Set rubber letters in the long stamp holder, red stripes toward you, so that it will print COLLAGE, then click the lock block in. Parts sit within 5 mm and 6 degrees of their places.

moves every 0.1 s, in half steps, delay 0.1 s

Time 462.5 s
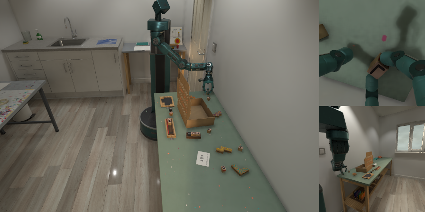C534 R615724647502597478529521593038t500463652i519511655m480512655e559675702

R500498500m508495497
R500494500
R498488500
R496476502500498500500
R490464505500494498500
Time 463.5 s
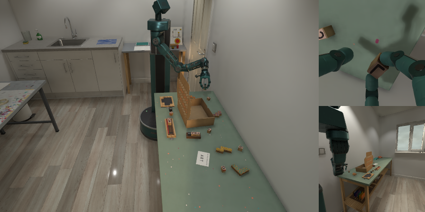C534 R606712651511596476519522596038t500464652i519511655m480511655e548687707

R422490538495478492500
R441492530497484494500
R460492520500490496500
R479496510
R492500503500498500500
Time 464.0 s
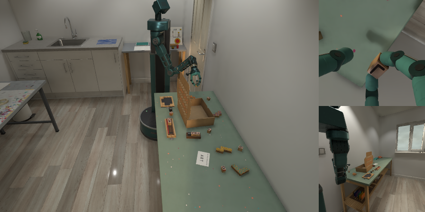C534 R589709660521594475505525597038t500464652i519511655m480511655e530699714

hold
hold
hold
B500500497
B500500490
B500500480
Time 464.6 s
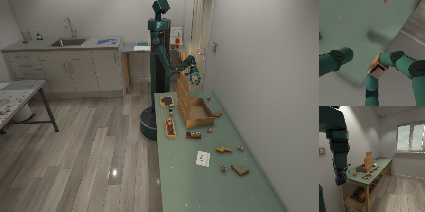C534 R588709661522594475504525597038t500464652i519511655m480511655e529700714

B500500470
R498500500 B500500462
B500500454
R498500500 B500500447
B500500439
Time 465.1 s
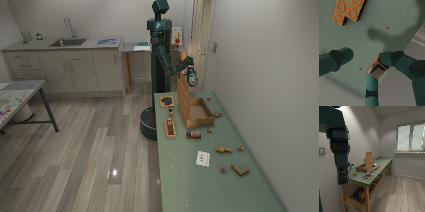C534 R578709651519594473514525596038t500464652i519511655m480511655e525700711

R498500498 B500500433
B500500427
B500500423
B500500419
B500500416
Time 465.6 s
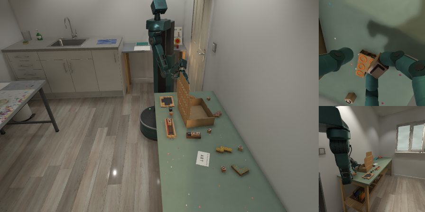C534 R552709635512594469537525590038t500464652i519511655m480511655e515700706

B500500414
B500500412
B500500412
B500500413
B500500415
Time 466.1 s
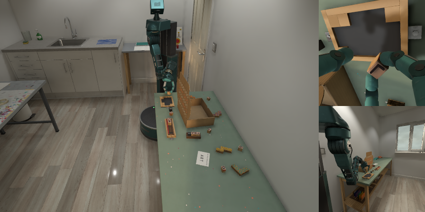C534 R515709625502594467562525574038t500464652i519511655m480511655e502700703

B500500418
B500500422
B500500427
B500500433
B501500439
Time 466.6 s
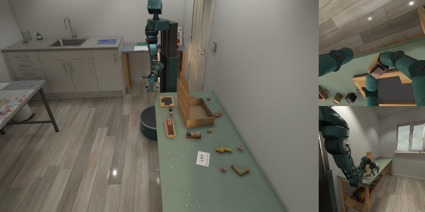C534 R479709626492594468581525553038t500464652i519511655m480511655e489700705

B501500446
B500500453
B499500461
R502498500 B500500470
R504498500 B500500479
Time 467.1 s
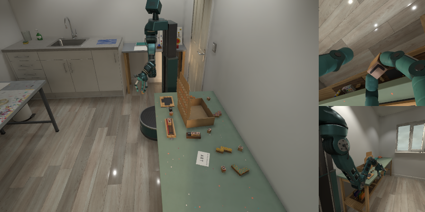C534 R457709632487594470589525537038t500464652i519511655m480511655e481700708

B500500488
B501500498
R502500500 B506500506
B512500514
B519501522
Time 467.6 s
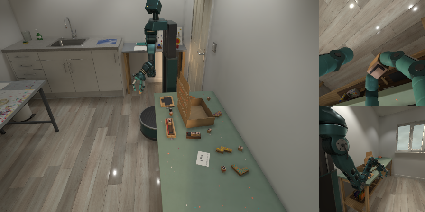C534 R452709633485594470591525534038t500464652i519511655m480511655e479700708

B526501529
R498502498 B533501536
B539502541
B545502549
B551503555
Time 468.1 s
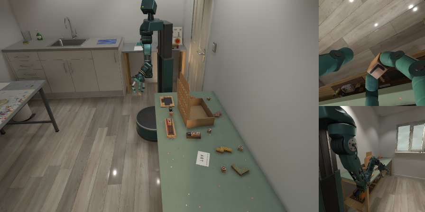C534 R452709625489594469586525544038t500464652i519511655m480511655e470700702

R500500498 B555503560
B560504565
B564504569
B568505574
B571505577
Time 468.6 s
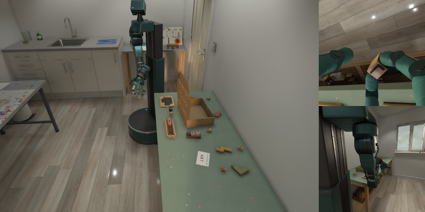C534 R453709608496594467575525562038t500464652i519511655m480511655e454700687

B574506580
B575506581
B576506584
B576506582
B577507584
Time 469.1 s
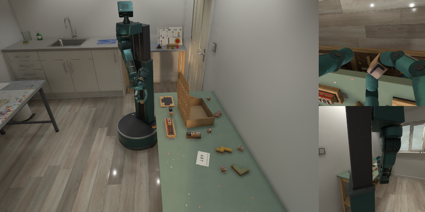C534 R460709587506594467554525581038t500464652i519511655m480511655e438700662

B577506583
B575506580
B572506578
B570506577
B567505571
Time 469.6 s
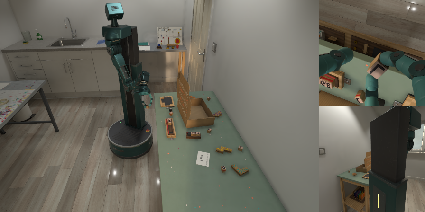C534 R474709568515594471527525593038t500464652i519511655m480511655e430700634

B563505566
B558504562
B554504557
B548503550
B542503544
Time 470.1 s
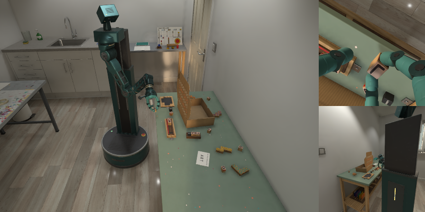C534 R489709556522594475504525597038t500464652i519511655m480511655e430700609

R500500502 B537502537
B531502529
B524501521
R498498500 B516501513
R498498500 B510501507
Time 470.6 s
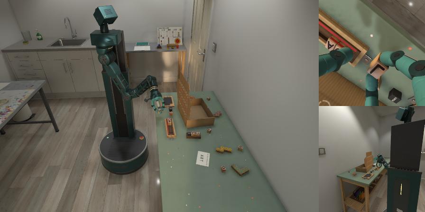C534 R499709551525594479490525596038t500464652i519511655m480511655e433700596

hold
hold
hold
hold
hold
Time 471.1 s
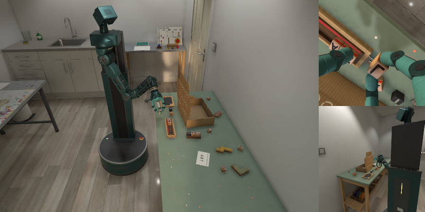C534 R499709549525594479489525596038t500464652i519511655m480511655e433700593

hold
hold
hold
R509498489500500504500 B500500500
R519496474501500508500
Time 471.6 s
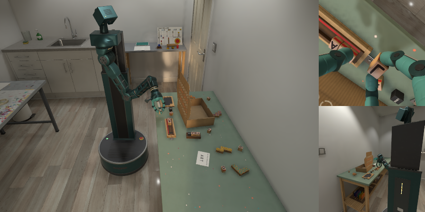C534 R499709550525594479489525596038t500464652i519511655m480511655e433700593

R534492456501500514500
R544488443500500518500
R553482428501498524500
R554482418501498528500
R546488421501498526500
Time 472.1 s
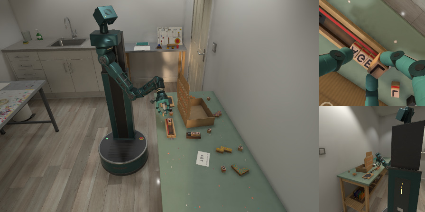C534 R508707538512597480485522596038t500464652i519511655m480511655e446691586

R537498432501500524500
R523510453500500516500
R513514472499500508500
R505514489
R502504498500500500500
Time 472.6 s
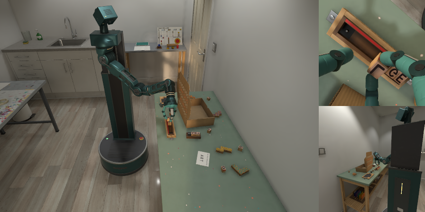C534 R515707523494598481481518597038t500463652i519511655m480511655e459676576

hold
R500500500
R500504500
R506514499498502500500
R512524501496504500500
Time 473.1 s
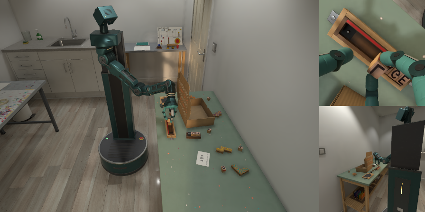C534 R516708522494598481481518597038t500463652i519511655m480511655e459676576

R510528501
R504528502
R500528500500502498500
R498526500
R498522500
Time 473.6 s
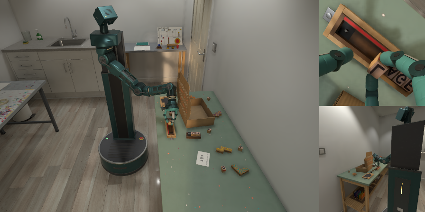C534 R518715522493598479483519597038t500463652i519511655m480511655e459676577

R500514500
R502508500
R502504500
R502502500502500498500
R502500500501500494500
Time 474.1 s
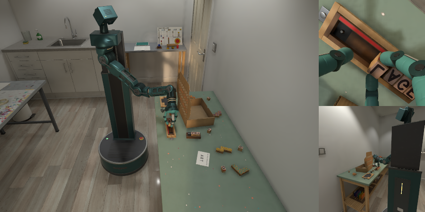C534 R518718522494598479484519597038t500463652i519511655m480511655e459677577

R498502498503500486500
R494504499506500479500
R490506499508500477500
R492506501508500479500
R494506503507500487500
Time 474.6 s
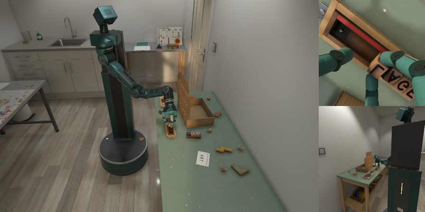C534 R517719522506598483486518597038t500463652i519511655m480511655e453682577

R497506506
R497506508498500500500
R499504508494500501500
hold
hold
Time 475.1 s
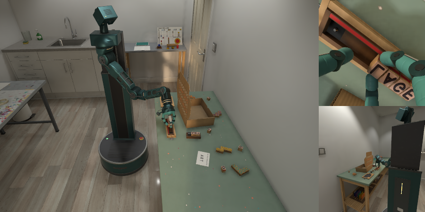C534 R516720524512598484487518598038t500463652i519511655m480511655e450685578

hold
Ri504502500m495503500
Ri506503500m494503500
hold
Ri506503500
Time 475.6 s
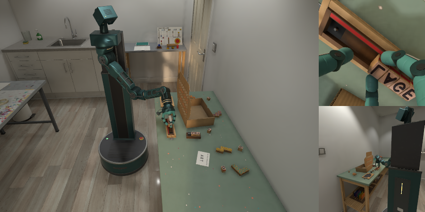C534 R516720524512598483487518597041t500463652i521512655m477513655e450686578

Ri505503501m500500501
Ri503502501m502499500
Ri499500500m501499499
Ri498499498m499500498
Ri500500498m498501499
Ri501500498m498501498
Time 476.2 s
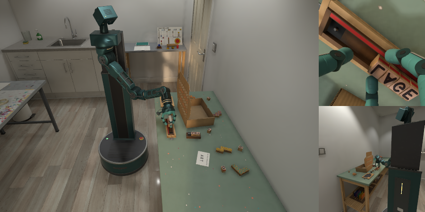C534 R516720524512598483487518597046t500463652i525514655m476514654e450686578

Ri500500498m500500498
Ri500500499
R500498500t500502500i505503499m495503499
R500490500t500501500i506504500m493504500
R500478500
R503464506496496498500t500499500
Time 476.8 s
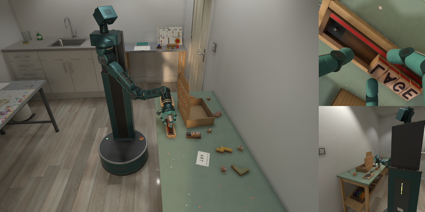C534 R516720524512598483487518597051t500465652i528516652m472516652e450685578

R505454514494490499500
R510456535490482499500
R512464555486474497500
R511478569484468498500
R507486572484468498500
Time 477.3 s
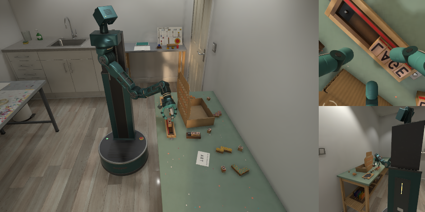C534 R518710530516596478476525594056t500464652i531518653m469518653e450687582

R504494574484468498500
R500498572484468498500
R497500571484468498500
R495502569484468498500
R492506561486472497500
